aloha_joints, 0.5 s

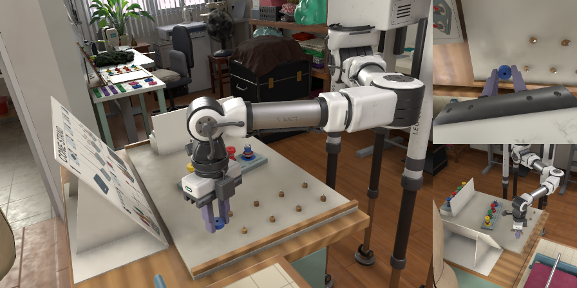R joints -58 92 86 83 89 94 53, 801 166 60, 1 0 -100, -98 -21 -1, 28. Torso joints 625. Base. Camera 1040 666 501, -41 -80 -44, -86 50 -10
[-1.016, 1.600, 1.505, 1.454, 1.552, 1.632, 0.922, 0.25, 0.625, 0.000, 0.000, 0.000]

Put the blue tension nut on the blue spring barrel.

[-1.101, 1.614, 1.463, 1.829, 1.497, 1.661, -0.020, 0.00, 0.625, 0.000, 0.000, 0.000]
